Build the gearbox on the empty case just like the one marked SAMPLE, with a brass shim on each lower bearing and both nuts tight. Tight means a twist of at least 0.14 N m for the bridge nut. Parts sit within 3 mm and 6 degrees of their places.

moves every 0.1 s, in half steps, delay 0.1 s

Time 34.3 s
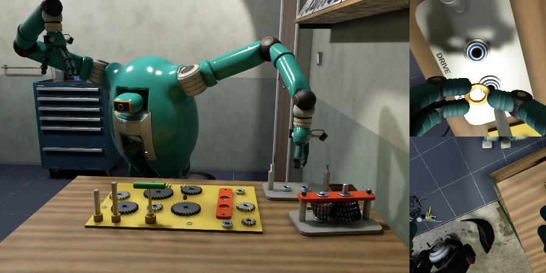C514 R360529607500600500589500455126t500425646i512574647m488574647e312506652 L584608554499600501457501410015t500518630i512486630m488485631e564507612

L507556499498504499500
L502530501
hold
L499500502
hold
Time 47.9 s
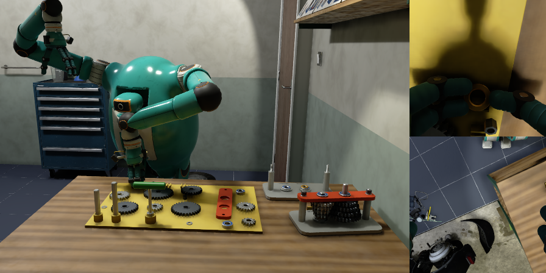C514 R360529607500600500589500455126t500425646i512574647m488574647e312506652 L444628562514599499507500600016t500519629i512487630m488485630e503543543

L502482501
L510464497500494500500m500503499
L525452497500482500500
L556450495500464500500
L585460494500450500500
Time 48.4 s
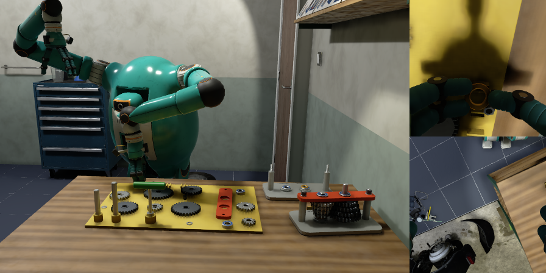C514 R360529607500600500589500455126t500425646i512574647m488574647e312506652 L447621562514599499501500600015t500519629i512487630m488485630e507539544

L600468494501444503500
L604474493500442504500
L604478493498442504500
L604480493498442504500
L604480493498442504500
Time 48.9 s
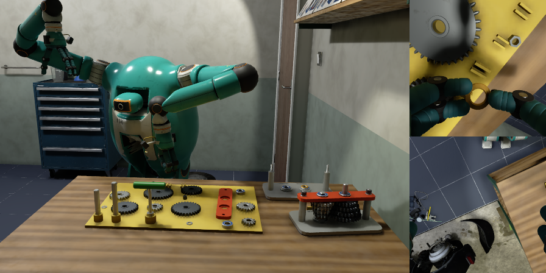C514 R360529607500600500589500455126t500425646i512574647m488574647e312506652 L472612560510599505452500588015t500519629i512487630m488485630e536528557

L606480494497442503500
L606480496497442503500
L606480496497442503500
L606480494497442501500
L606480494496442500500e530462601
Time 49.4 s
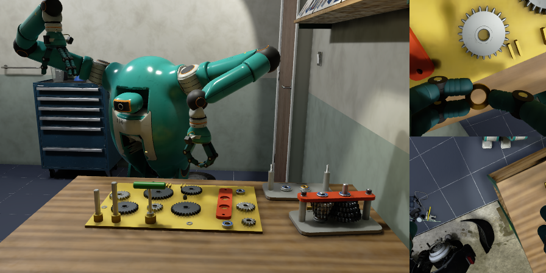C514 R360529607500600500589500455126t500425646i512574647m488574647e312506652 L500606559503600506413500550015t500518629i512487630m488486630e557514585

L604480495496442500500e522470593
L602482494496442500500e514474586
L604482495496442500500e506476574
L604480495496442500500e501480565
L604478493494442498500e501482556
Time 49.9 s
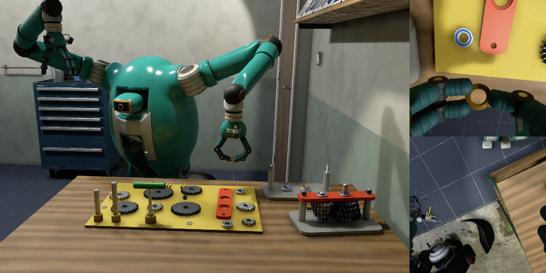C514 R360530607500600500589500455126t500425646i512574647m488574647e312506652 L528601557500600503400500496015t500518629i512487630m488486630e562505610

L604482495496444498500e498488542
L604486495498442499500e499492530
L601494496501442498500e498496514
L596516494501442498500e502502494
L585542494498442499500
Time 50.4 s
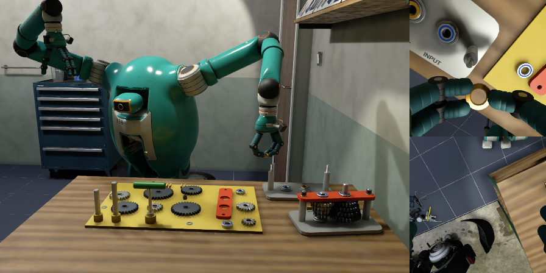C514 R360529607500600500589500455126t500425646i512574647m488574647e312506652 L557597556500600500417500445014t500518629i512487630m488486630e562502620

L554572496498444499500
L520588498501448498500t500497500i500502500m500503499
L503578499501464498500
L498556499498482499500
L499528502
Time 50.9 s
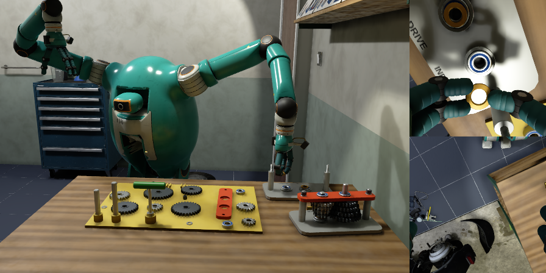C514 R360529607500600500589500455126t500425646i512574647m488574647e312506652 L569615555500600501452501412014t500518630i512488630m488486630e563506609

Lt500497498i500503499m500504499
L500500500
hold
hold
hold
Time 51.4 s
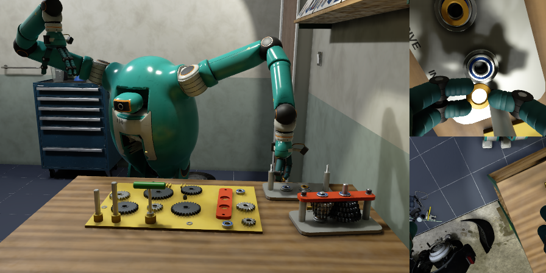C514 R360529607500600500589500455126t500425646i512574647m488574647e312506652 L569618555500600500454500411013t500518630i512488630m488487630e563507607

L512502492
L521506485
L521514485
L515520491
L509516495
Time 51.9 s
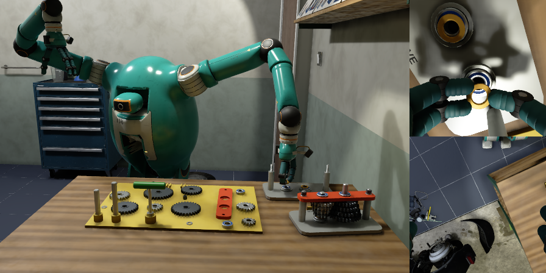C514 R360529607500600500589500455126t500425646i512574647m488574647e312506652 L573620552500600500454500411013t500518630i512488630m488487630e563508604

L503512499
L500510500
L500508500t500497499i500501500m500502499
L500504500t500499500m500501500
Lt500501500i500499500m500499500
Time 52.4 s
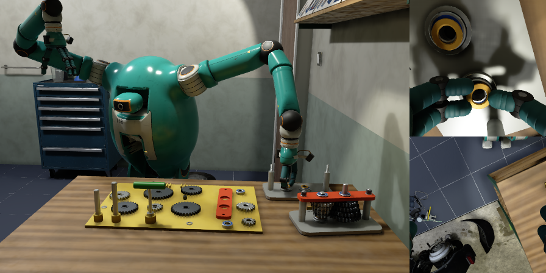C514 R360529607500600500589500455126t500425646i512574647m488574647e312506652 L573623552500600500454500411014t500519630i512488630m488487630e563510601

Lt500502500i500498500m500498500
Lt500504500i500496500m500496500
Lt500505500i500495500m500495500
Lt500503499i500493500m500494500
Lt500500499i500494500
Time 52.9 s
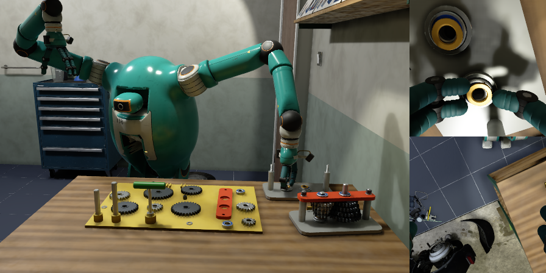C514 R360529607500600500589500455126t500425646i512574647m488574647e312506652 L573623552500600500454500411023t500523631i512484630m488482631e563510601

hold
hold
L500498500
L500486500
L500472500e503494523
L500468500
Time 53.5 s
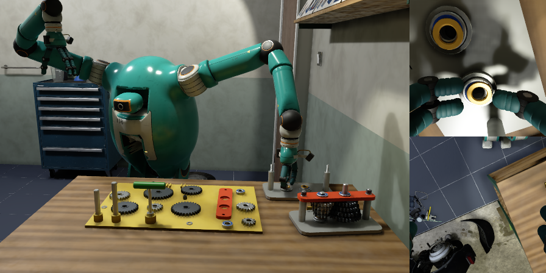C514 R360529607500600500589500455126t500425646i512574647m488574647e312506652 L573622552500600500454500411026t500522630i512479630m488479631e563509602

L501472503
L501484503
L500494500
hold
hold
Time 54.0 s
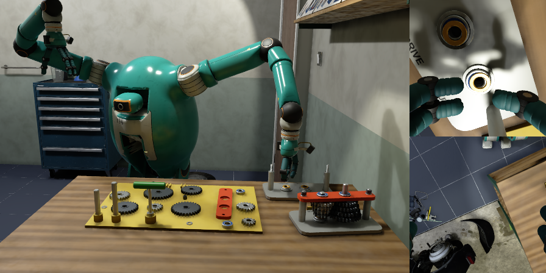C514 R360529607500600500589500455126t500425646i512574647m488574647e312506652 L573616552500600500453500411026t500522630i512479630m488479631e563508606

hold
Lt500506506i500494506m500494506
Lt500521515i500478515m500478515
Lt500537516i500459516m500459516
Lt500541510i500456509m500456509
Lt500531501m500470501
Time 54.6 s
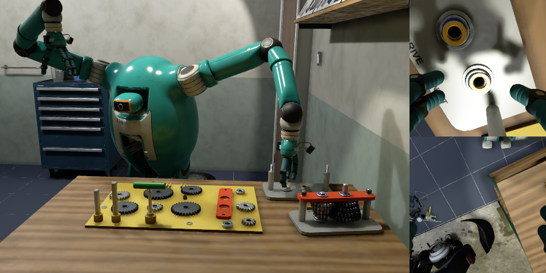C514 R360529607500600500589500455126t500425646i512574647m488574647e312506652 L573616552500600500454500411085t500551646i512448648m488448648e563508606

Lt500517498i500486498m500486498
hold
hold
L498474499i500499500
L494444498500498500500
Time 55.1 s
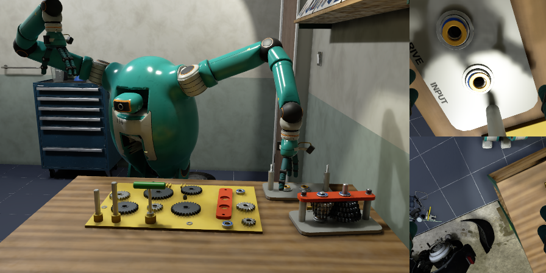C514 R360529607500600500589500455126t500425646i512574647m488574647e312506652 L573616552500600500453500411126t500575646i512427647m488427647e563508606

L483418495500496500500
L466406488502494501500e498480540
L444412479
L425428471500496500500t500496500i500504500m500504500
L410452465500494500500t500488500i500512500m500512500
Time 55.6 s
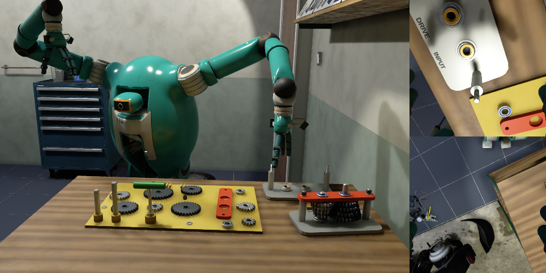C514 R360529608500600500589500455126t500425646i512574647m488574647e312506652 L564594549500600500457500410126t500575646i512426647m488427647e562503615

L401468462t500488500i500511500m500512500
L395484461501496503500t500490499i500510499m500511499
L395494461499494502500t500493500i500510500m500511500
L394498458500494500500t500494500i500511500m500511500
L394498458500496500500t500495500i500512500m500512500
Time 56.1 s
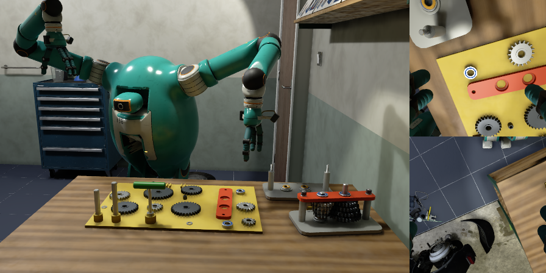C514 R360529607500600500589500455126t500425646i512574647m488574647e312506652 L537588538500600500461500408097t500559646i512444647m488445647e561503606

L393498460500496500500t500494500i500511500m500512500
L395498461499496502500t500493500i500511500m500512500
L396498459499494502500t500492500i500512500m500512500
L394498458t500491500i500512500m500512500
L396496459500496500500t500491500i500512500m500512500
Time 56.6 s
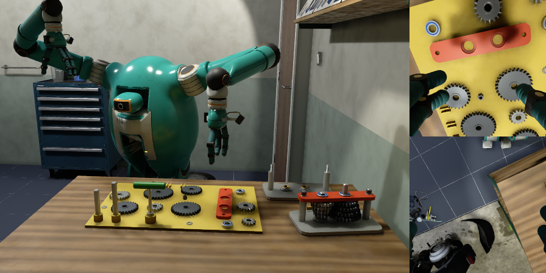C514 R360529607500600500589501455126t500425646i512574647m488574647e312506652 L508587527500600500465500406069t500549646i512461647m488463647e557512585

L393498460500494500500t500491500i500512500m500512500e446536415
L393498460499494502500t500490500i500512500m500512500e438528420
L395496461499496502500t500488500i500513500m500511500
L395496461500496500500t500488500i500506500m500506500
L395498461500496500500t500487500i500506500m500504500
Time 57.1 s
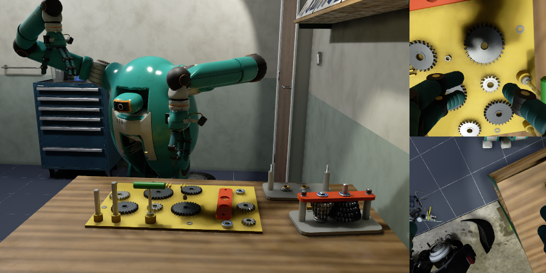C514 R360529607500600500589501455126t500425646i512574647m488574647e312506652 L479587517500600501469500405036t500533646i512479647m488480647e541522562

L393498460498496499500t500487500
L395498461498494499500t500497499i500504499m500503499
L395498461t500496498i500505498m500505498
L395500461499496502500t500498499i500501499m500501499
L395506461499494502500t500494499i500502499m500502499
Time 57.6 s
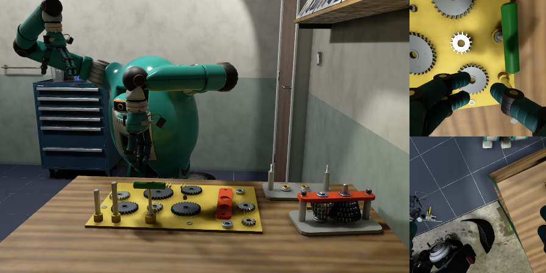C514 R360529607500600500589501455126t500425646i512574647m488574647e312506652 L451586506500600501473501404019t500521645i512485646m488485646e516528547

L398514464t500494499i500502500m500502500
L404530465498496499500
L416546468498496499500
L444552479497496501500t500502502i500496501m500496501
L474548489497498501500t500503502i500496501m500496501
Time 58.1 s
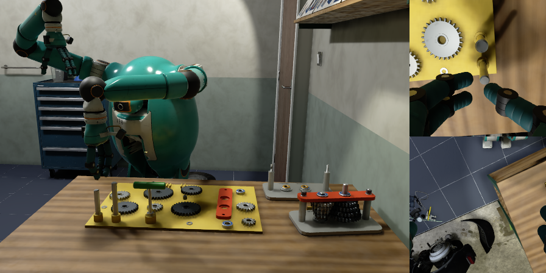C514 R360529607500600500589501455126t500425646i512574647m488574647e312506652 L425594496500600501478501403011t500515644i512487646m488487645e486534542

L493532495
hold
hold
hold
L506512496
L509526493
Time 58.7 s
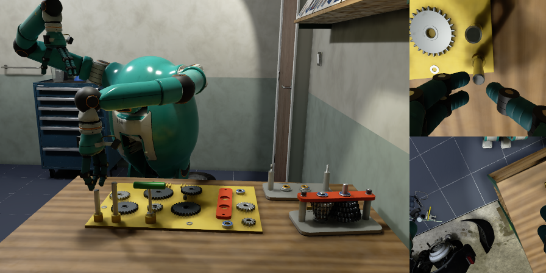C514 R360529607500600500589500455126t500425646i512574647m488574647e312506652 L423599495500600500478500402017t500518646i512483646m488483646e482537542

L509530495
L503526499
L500516500
hold
hold
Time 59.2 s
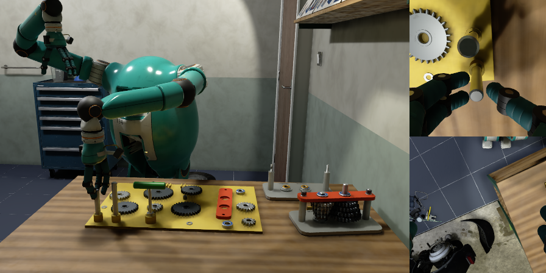C514 R360529607500600500589500455126t500425646i512574647m488574647e312506652 L425606495500600500478500402017t500518646i512483646m488483646e482540542

Lt500495500i500504500m500504500
Li500505500
Lt500494500i500505500m500505500
Lt500495500i500505500m500505500
Lt500497500i500505500m500505500
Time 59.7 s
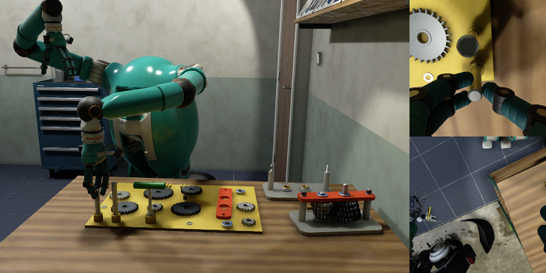C514 R360529607500600500589500455126t500425646i512574647m488574647e312506652 L425605494500600500478500402008t500513646i512488647m488487647e482540542

Lt500500499i500505500m500499500
Lt500497499i500501500m500502499
Lt500493497i500502498m500504498
Li500501499
Lt500495498
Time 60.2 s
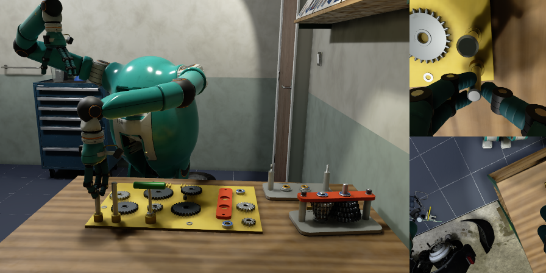C514 R360529607500600500589500455126t500425646i512574647m488574647e312506652 L425605494500600500478500402004t500511646i512491646m488488647e482540542

hold
Li500502499m500505498
hold
L500498500
L500490500
L500476500
L500450500
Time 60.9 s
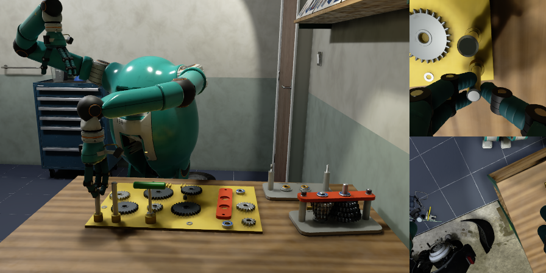C514 R360529607500600500589500455126t500425646i512574647m488574647e312506652 L425604494500600500478500402004t500511645i512491646m488488647e482540542

L504428502t500495498i500502499
L509408504500498500500i500503499m500506498
L518400508500496500500t500494498
L533402514
L548410520502498501500
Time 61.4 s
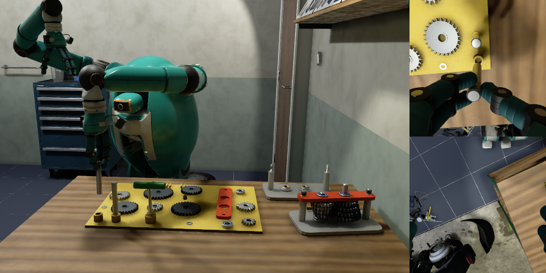C514 R360529607500600500589500455126t500425646i512574647m488574647e312506652 L428582495499600499480499402004t500511645i512491646m488488647e485530542

L567426526502496501500
L583444530
L591466535501496498500
L597482538
L601496537502498501500
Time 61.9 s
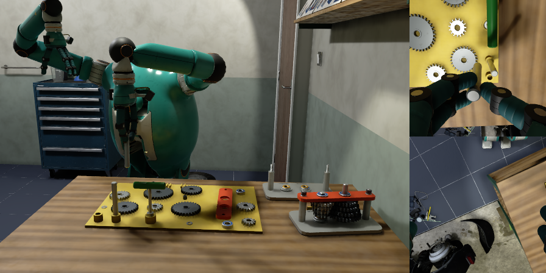C514 R360529607500600500589500455126t500425646i512574647m488574647e312506652 L449567504500600499483499401003t500510646i512491646m488488647e506521545

L601500537502496501500
L601504537e594486550
L600504537500498500500
L599502538500496500500
L601504539
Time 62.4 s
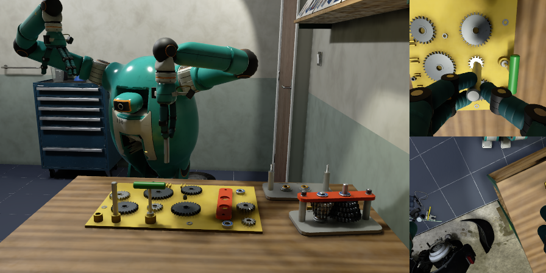C514 R360529607500600500589500455126t500425646i512574647m488574647e312506652 L476567514499600499486499401003t500510646i512491646m488488647e533518557

L601502537503498499500
L601502537503498499500
L601502539501496498500
L601502539
L601504539500496500500
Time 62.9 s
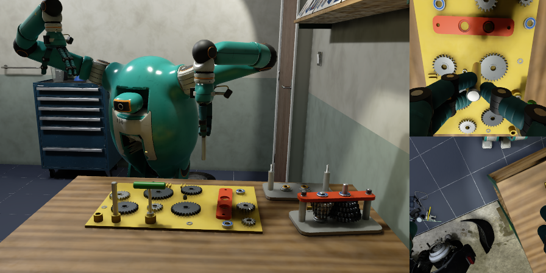C514 R360529607500600500589500455126t500425646i512574647m488574647e312506652 L503568525500600500489500401003t500510646i512491646m488488647e552513577

L601504537
L601502537502498501500
L601502539502498501500e523484581
L601502539501496498500e518488577
L599504538e512488572
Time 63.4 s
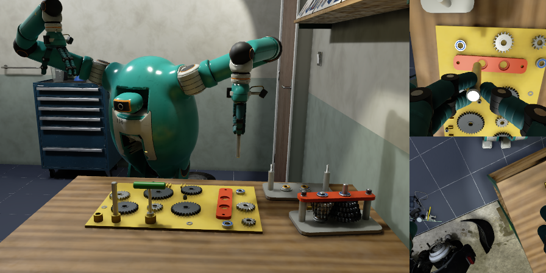C514 R360529607500600500589500455126t500425646i512574647m488574647e312506652 L531569535500600500491500400003t500510646i512491646m488488647e561507601

L601506539500496500500e508490566
L602508540500496500500
L600516537
L595530537501498498500
L584550532501496498500
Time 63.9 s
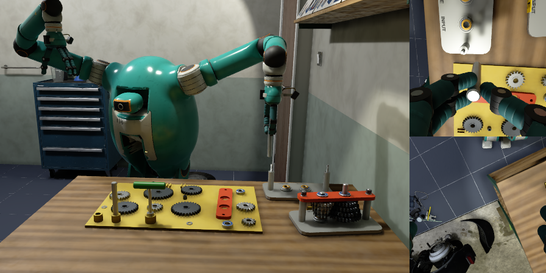C514 R360529607500600500589500455126t500425646i512574647m488574647e312506652 L558572545500600500494500400003t500510646i512491646m488488647e563504618

L573566528e505510515
L553584519500496500500e506516500
L532590511e505514487
L516576504e504510480
L504554500
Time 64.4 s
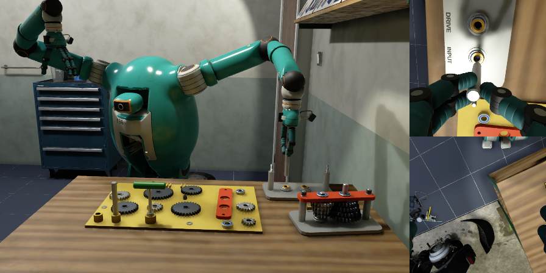C514 R360529607500600500589500455126t500425646i512574647m488574647e312506652 L573593551499600500497500400003t500510646i512491646m488488647e564507620

L500528500
L499510502
hold
hold
hold
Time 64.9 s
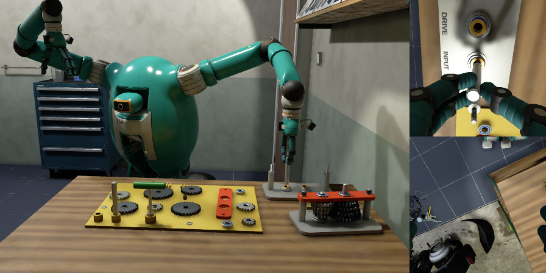C514 R360529607500600500589500455126t500425646i512574647m488574647e312506652 L573598551500600500497500400003t500510646i512491646m488488647e565507618

L500502500
L500506500
L500510500
L500510500
L500510500
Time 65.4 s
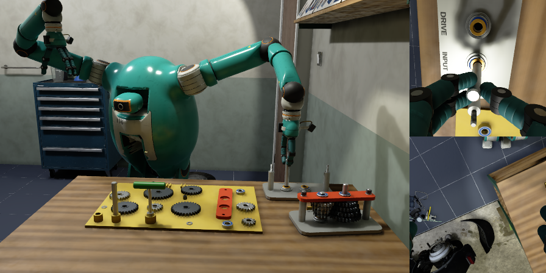C514 R360529607500600500589500455126t500425646i512574647m488574647e312506652 L573600551500600500497500400003t500510646i512491646m488488647e565507617

L500510500503500499500
L498510499504500500500t500495498i500502499m500507497
L499510497
L501510498
L500510500
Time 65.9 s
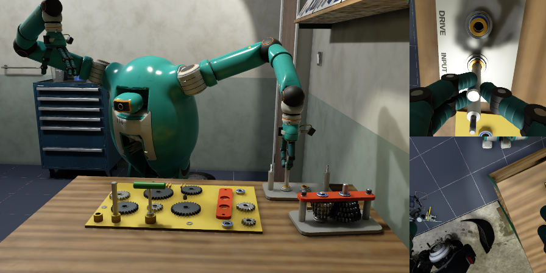C514 R360529607500600500589500455126t500425646i512574647m488574647e312506652 L573603551500600502497502400003t500510646i512491646m488488647e565508615

L500510500
L500510500
L500510500
L498510499
hold
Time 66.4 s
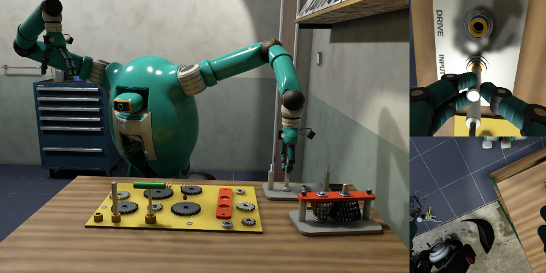C514 R360529607500600500589500455126t500425646i512574647m488574647e312506652 L573606551500600502497502400003t500510646i512491646m488488647e565508613

hold
hold
L502502501t500496499m500505499
Lt500499500i500501500m500502500
Lt500501500i500499500m500499500
Lt500502500i500498500m500498500
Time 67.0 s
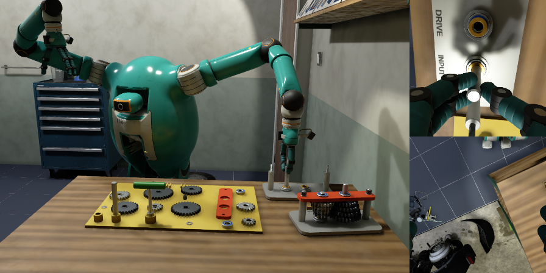C514 R360529607500600500589500455126t500425646i512574647m488574647e312506652 L573606551500600502497502400004t500511646i512491646m488488647e565508613

Lt500503500i500496500m500496500
Lt500504500i500495500m500496500
Lt500506499i500492500m500494499
Lm500497500
Li500496501m500499500
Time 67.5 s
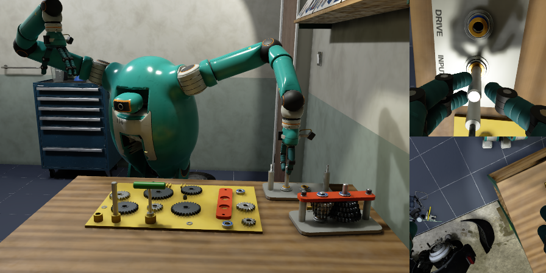C514 R360529607500600500589500455126t500425646i512574647m488574647e312506652 L573606551500600502497502400016t500517646i512485646m488482646e565508613

hold
L498496499
L496474498
L489452495i500501500
L456450482t500497499i500504499m500503499e500498506
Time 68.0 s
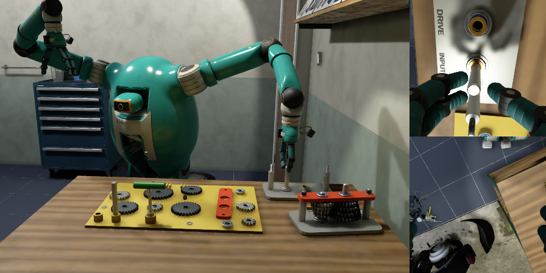C514 R360529607500600500589500455126t500425646i512574647m488574647e312506652 L572602551500600502497502400020t500519645i512482647m488482647e564508614

L422460468t500501500i500501500m500501500e500502489
L405472459t500498499i500503499m500502499e498504469
L401482457t500500501i500499500m500500501
L399488456
L397490456
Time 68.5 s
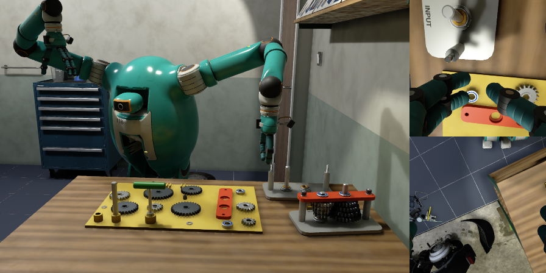C514 R360529607500600500589500455126t500425646i512574647m488574647e312506652 L550594542500600502497502400017t500518645i512484646m488483647e564508610

L396492457
L398492458
L396492457
L397492456498502499500
L397492456496502500500
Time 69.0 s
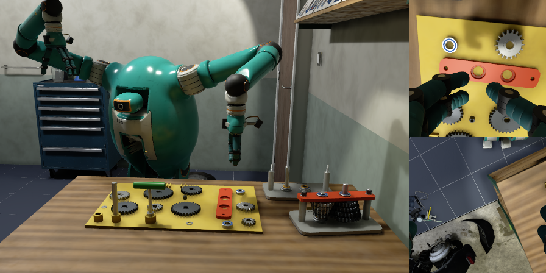C514 R360529607500600500589501455126t500425646i512574647m488574647e312506652 L522592530500600502497502400017t500518646i512483646m488483647e560511592

L399492456
L398492458
L398492458e446516421
L396490457
L397490456
